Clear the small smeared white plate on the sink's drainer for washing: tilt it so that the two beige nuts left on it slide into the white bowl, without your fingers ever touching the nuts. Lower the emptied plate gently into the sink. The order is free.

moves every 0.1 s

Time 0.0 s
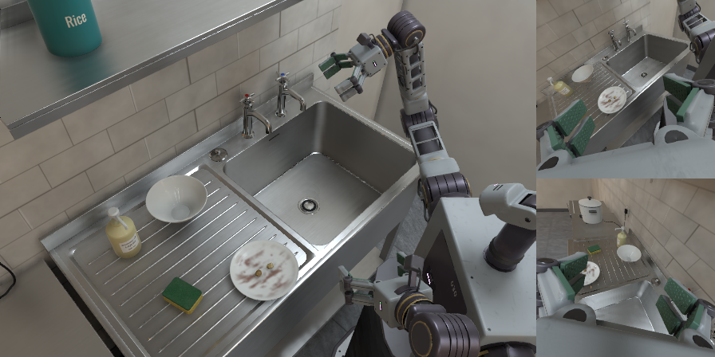C548 R543675492420553472475512596112e627735526 L555688359477556580596501527112e561733248

R501498499 L501499499
R501497499 L501497499
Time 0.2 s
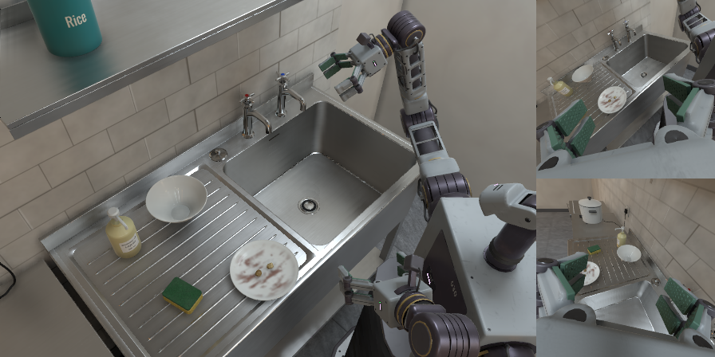C548 R543675492420553472475512596112e627735526 L555688359477556580596501527112e561733248

R501493498e500494500 L502493499e500495500
R502487498e500489500 L502488499e500489500
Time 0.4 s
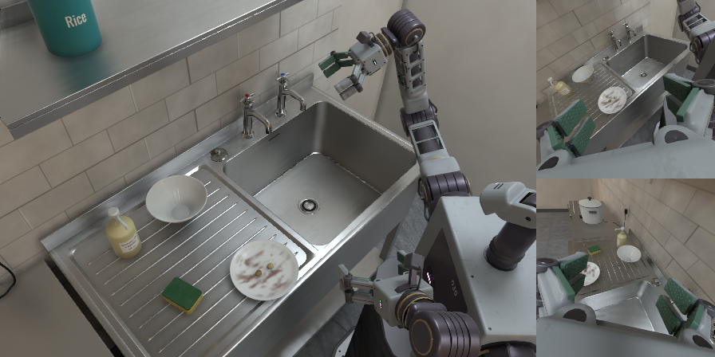C548 R543673492420553472475512596112e627734526 L555686359477556580596501527112e561732248

R502482498e500483500 L502483498e501485499
R502478499e500480500 L501479498e500481500
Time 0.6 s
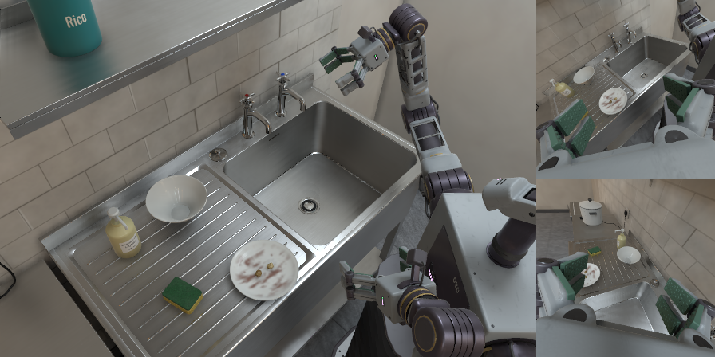C548 R543669492420553472475512596112e627731526 L555683359477556580596501527112e561728248

R501473499e499475500 L501474499e499477501
R501472499e499473500 L501472499e498475502
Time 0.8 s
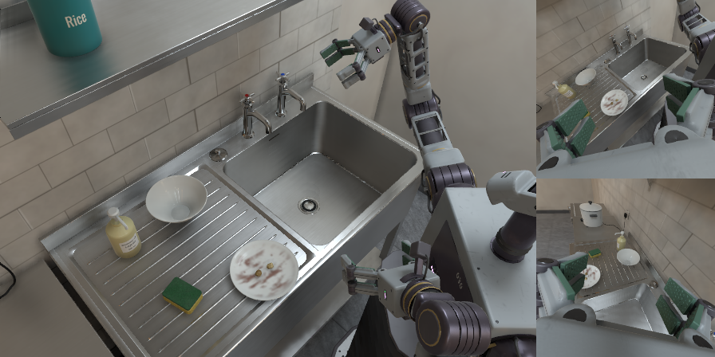C548 R543663492420553472475512596112e627725526 L555677359477556580596501527112e561723248

R501473498e499475500 L501474499e499476501
R502477498e500478500 L502477499e500479500
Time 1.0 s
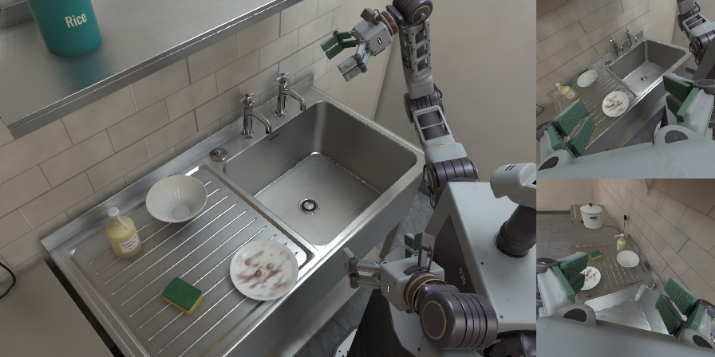C548 R543658491420553472475512596112e627719526 L555671359477556580596501527112e561717249

R502476499e500478500 L502477498e500479500
R502476499e500478500 L501477498e500479500
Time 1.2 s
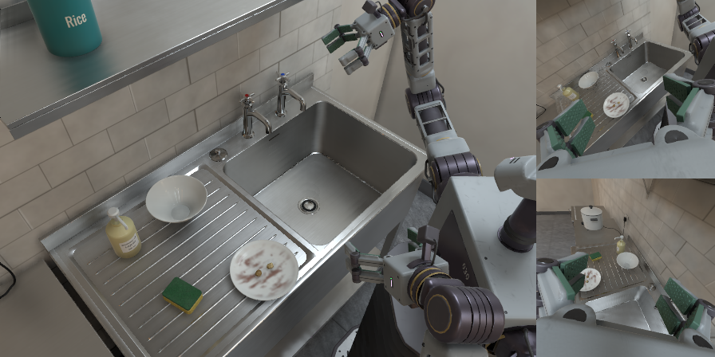C548 R543653492420553472475512596112e627715526 L555666359477556580596501527112e561712249

R501477499e500478500 L501477499e500479500
R501478499e500479500 L501478499e500479500
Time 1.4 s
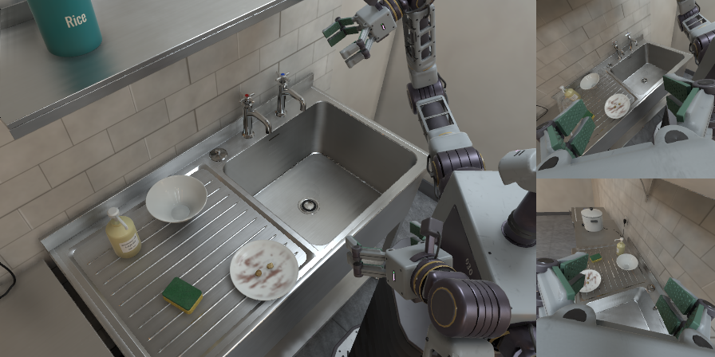C548 R543648492420553472475512596112e627710526 L555662359477556580596501527112e561707249

R501479499e500480500 L501479499e500481500
R502479498e500480500 L501480498e500482500
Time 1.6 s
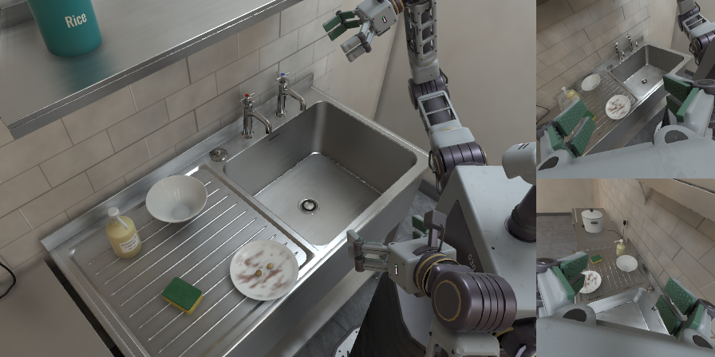C548 R543644492420553472475512596112e627705526 L555657359477556580596501527112e561703249

R502479498e500481500 L502480498e500482500
R501480499e500482500 L502481498e500483500
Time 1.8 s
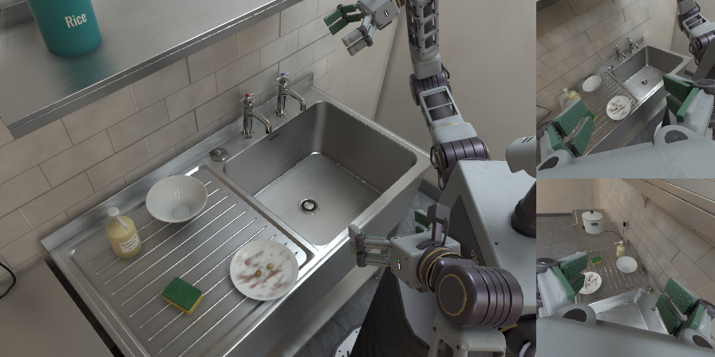C548 R543640492420553472475512596112e627701526 L555653358477556580596501527112e561699249

R501479499e500481500 L501480499e500482500
R501479498e500480500 L501479499e500481500
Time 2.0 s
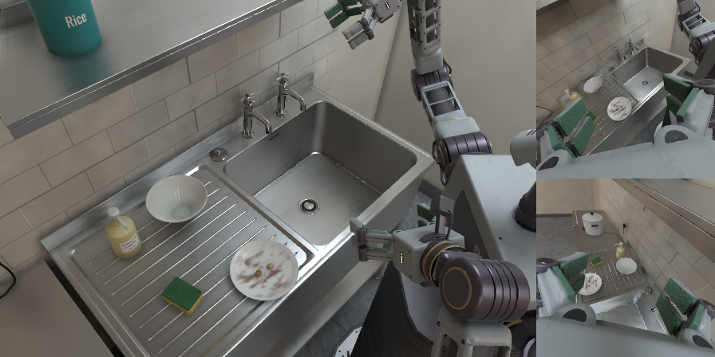C548 R543636492420553472475512596112e627697526 L555649359477556580596501527112e561695249

R502479498e500480500 L502479499e500480500
R502479499e500480500 L502479499e500481500
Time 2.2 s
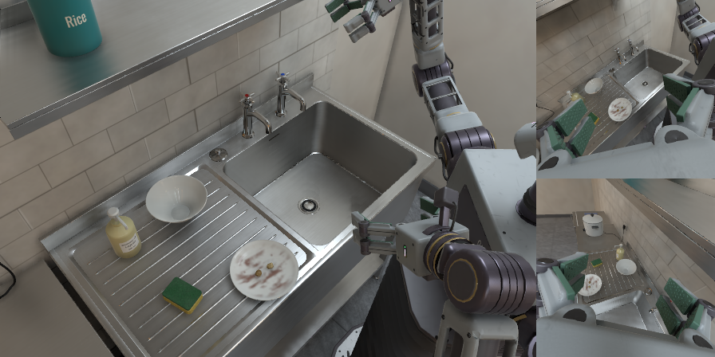C548 R543631492420553472475512596112e627693526 L555645359477556580596501527112e561690249

R502480499e501481500 L501480498e501482499
R501482498e501483500 L501482498e502484499
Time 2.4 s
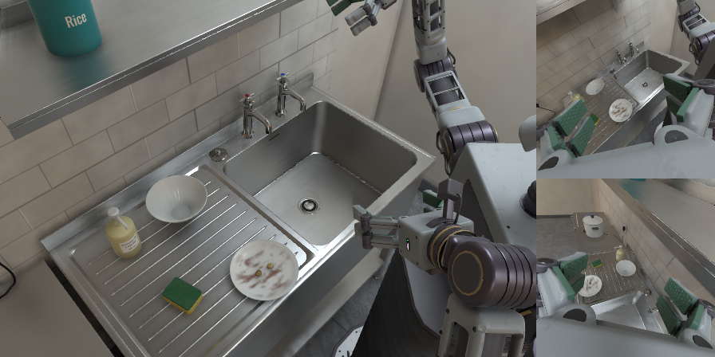C548 R543627492420553472475512596112e627688526 L555640359477556580596501527112e561686249

R501487498e502488499 L502488498e502488498
L502494499
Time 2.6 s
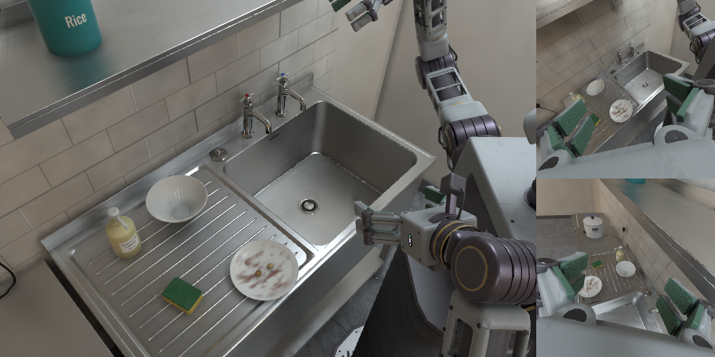C548 R543625492420553472475512596112e627685526 L555638358477556580596501527112e561683248

hold
hold
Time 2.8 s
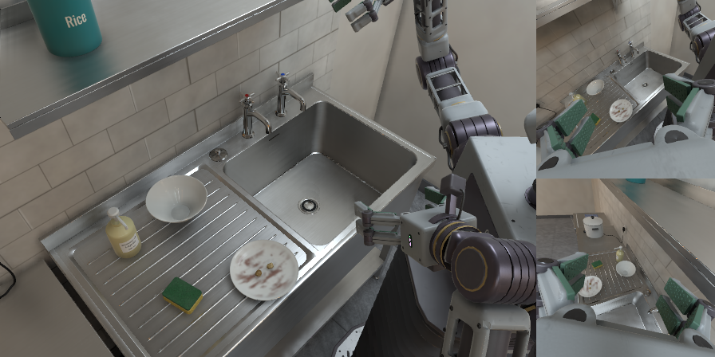C548 R543626492420553472475512596112e627686526 L555639359477556580596501527112e562683248

hold
hold
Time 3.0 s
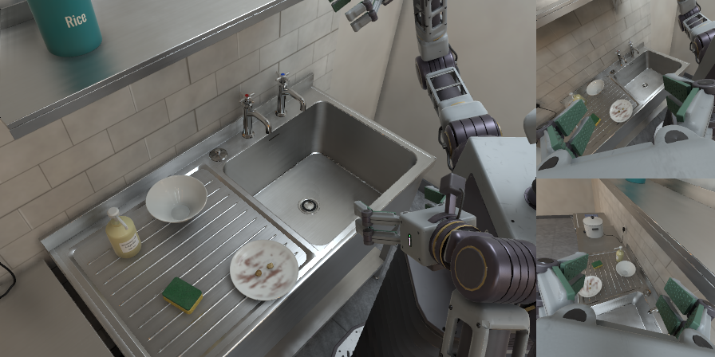C548 R543625492420553472475512596112e627685526 L555639359477556580596501527112e561683248

R501502497
R500508495499500499500
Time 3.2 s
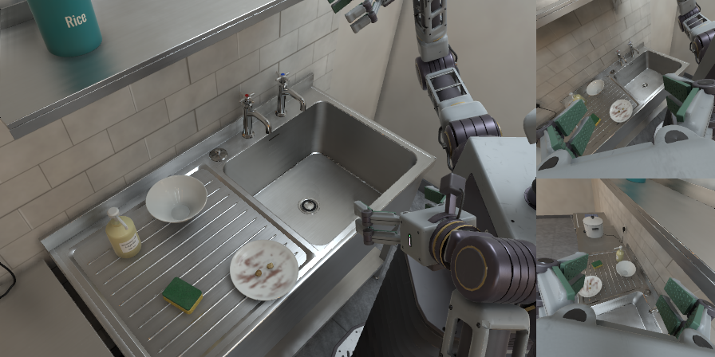C548 R543627491420553472475512596112e627686526 L555639359477556580596501527112e561683248

R498517493497501497500
R497525490496502496500
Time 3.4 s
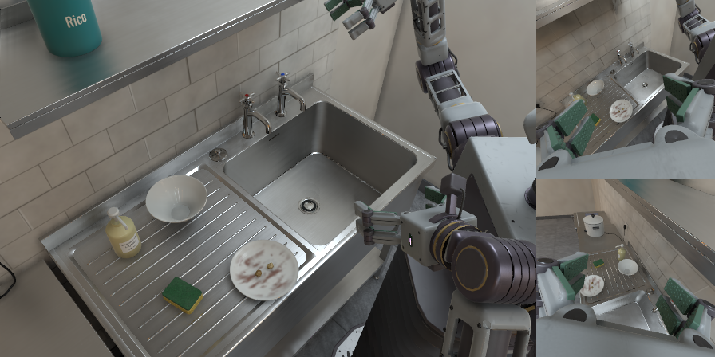C548 R542632490421554472476516596112e628688526 L555639359477556580596501527112e561683248

R495533488495502495500
R493541486494502493500
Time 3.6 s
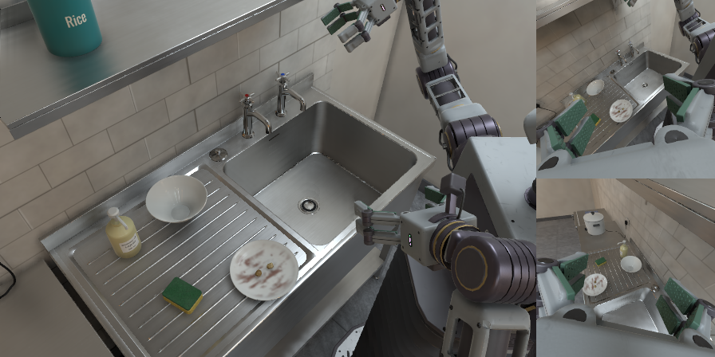C548 R540640487423556471479521595112e630693525 L555639359477556580596501527112e561683248

R492545485493502493500
R492546484493502493500e513522492
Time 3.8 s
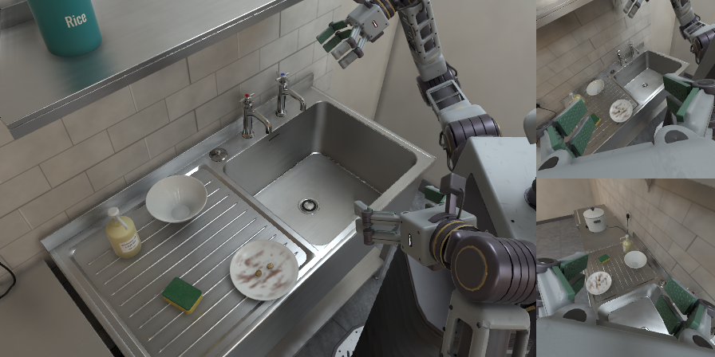C548 R538651484426559469482527594112e632699523 L555639359477556580596501527112e561683248

R492547484493502492500e515520492
R492547485493502492487e515518492
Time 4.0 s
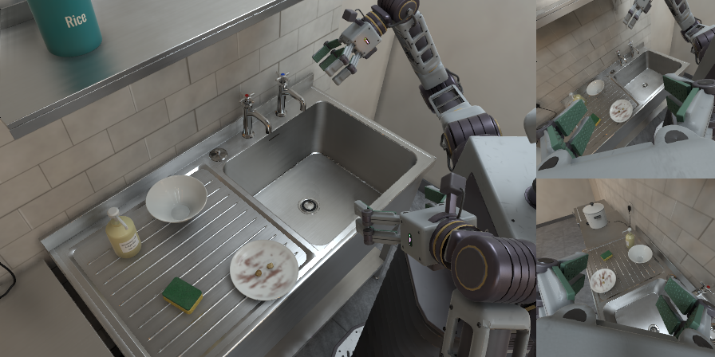C548 R536661481429562467485533593112e635703521 L555639359477556580596501527112e561683248

R492547484493502493500e515517492
R491546484493502493470
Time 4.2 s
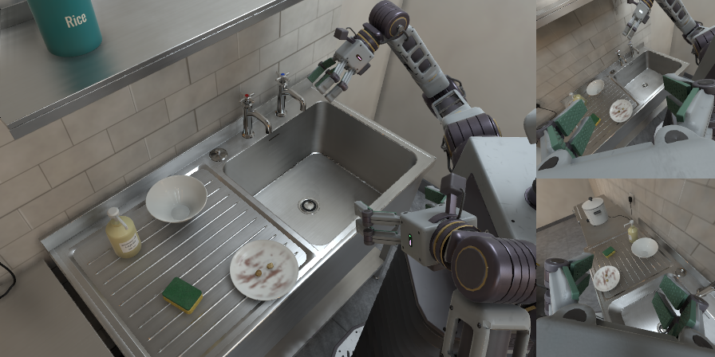C548 R534672477431563464488539591096e639707519 L555639359477556580596501527112e561683248

R490546484493502492500
R490546485493502492477
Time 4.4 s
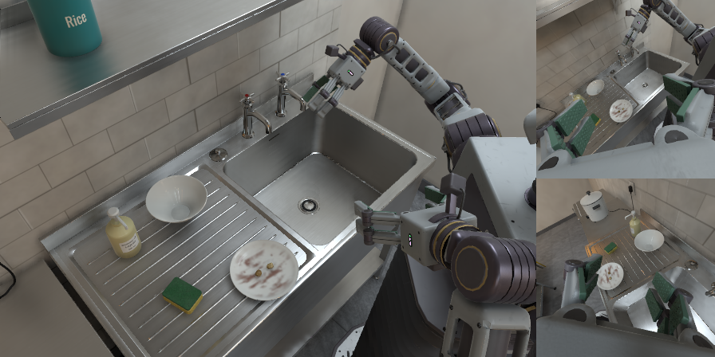C548 R532683474435565462492544589079e641710518 L555639359477556580596501527112e561683248

R490547484492503492500
R490547483492503492474e511502496
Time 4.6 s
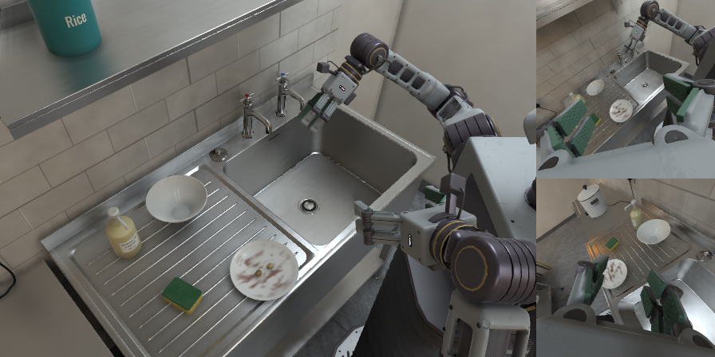C548 R529694471438567459497550586063e644712516 L555639359477556580596501527112e561683248

R491545483493502493500e509499498
R492545482493502493473e506498499
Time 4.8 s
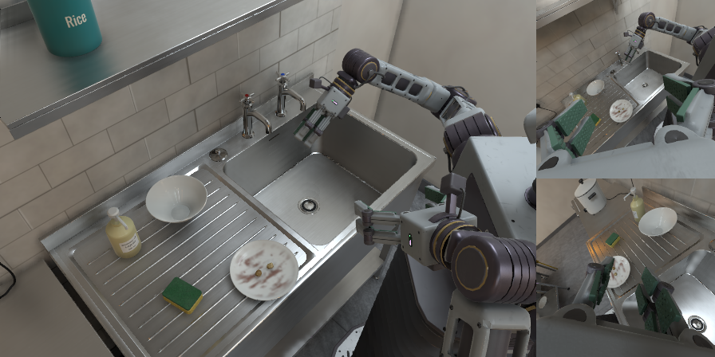C548 R527704467441568456501555584045e646712515 L555639359477556580596501527112e561683248

R493546481492503492500
R494545480493503492487
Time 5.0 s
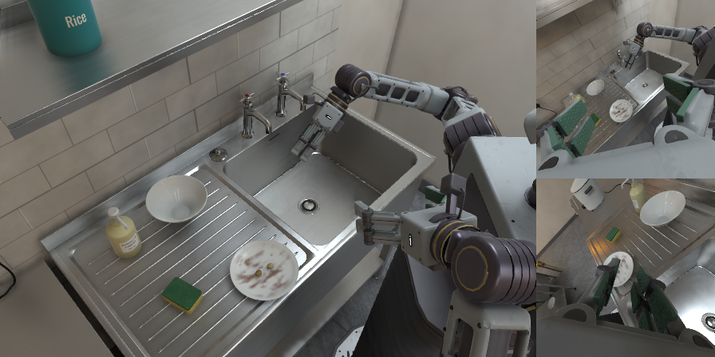C548 R525715463444569453507560580028e647712515 L555639359477556580596501527112e561683248

R495546478493503492500
R497544477493502493500
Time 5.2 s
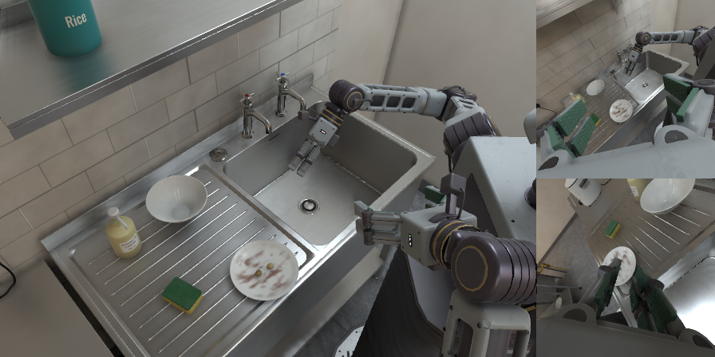C548 R524725458448569451512563576026e647712515 L555639359477556580596501527112e561683248

R497545477492502492500e493492506
R496544477492503492500e488489508
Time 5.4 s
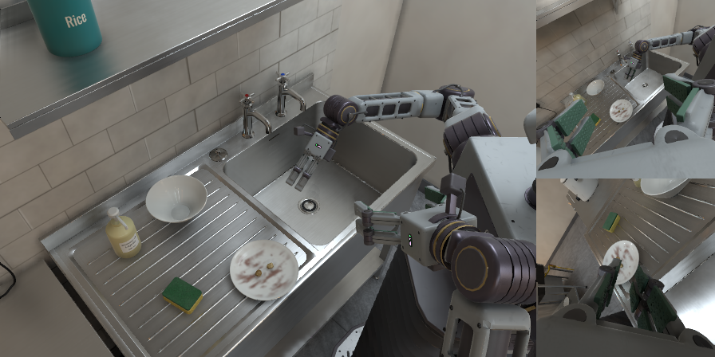C548 R524735453451569447517567572026e646711516 L555639359477556580596501527112e561683248

R495544476492503492500
R494542477493503493500
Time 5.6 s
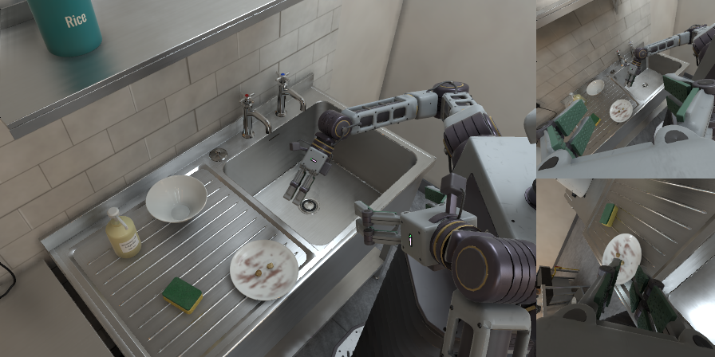C548 R522745447454569444523570568026e643708518 L555639359477556580596501527112e561683248

R494538480494502493500
R494532483495502494500
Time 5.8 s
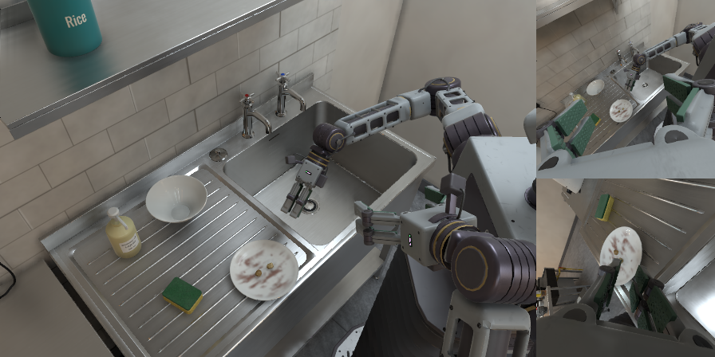C548 R521753443457569441527572564026e638706520 L555639359477556580596501527112e561683248

R494529485495502495500
R493526487496502496500
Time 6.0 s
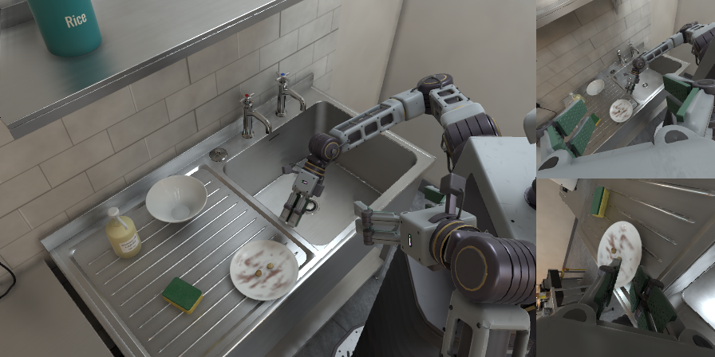C548 R520760440459568439531573561026e633705521 L555639359477556580596501527112e561683248

R493523488497501497500e484518494
R494519489497501498500e491526490
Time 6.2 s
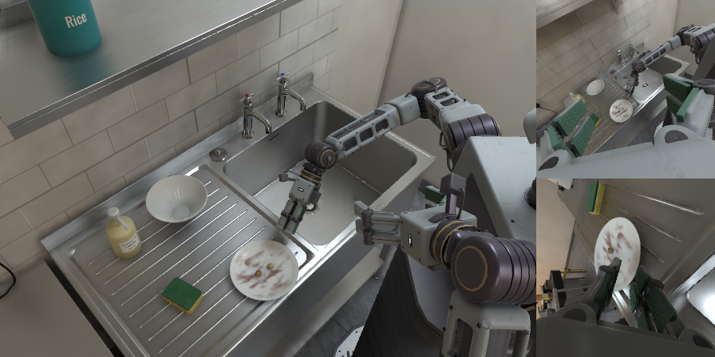C548 R518766437460567438533574559026e629708520 L555639359477556580596501527112e561682248

R495515490498501498500e492523491
R496510494
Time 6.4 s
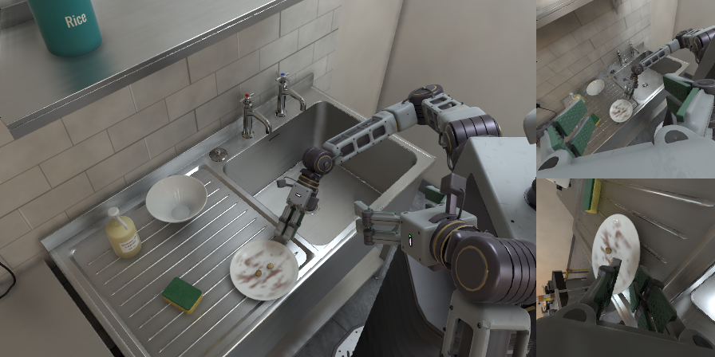C548 R517769435460567437535574558026e628713518 L555639359477556580596501527112e561683248

R498505496499500499500
R500501498
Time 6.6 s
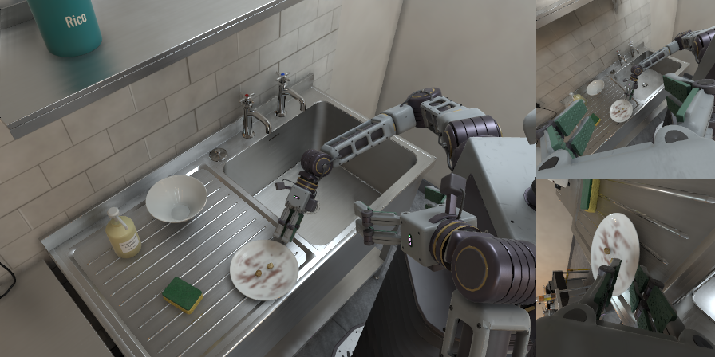C548 R516770434461567437535574557026e627715517 L555639358477556580596501527112e561683248

hold
R501499500
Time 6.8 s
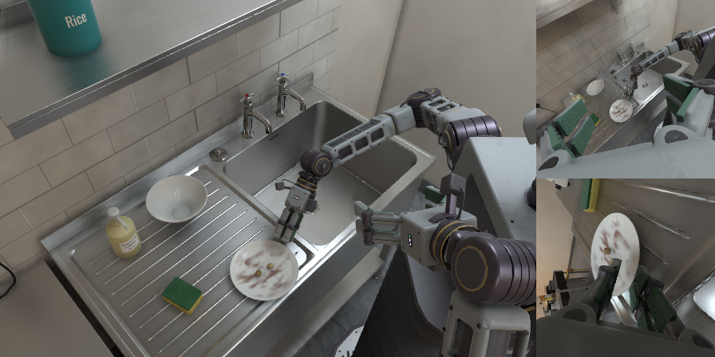C548 R516770434461567437535574557026e627715517 L555639358477556580596501527112e561683248

hold
hold
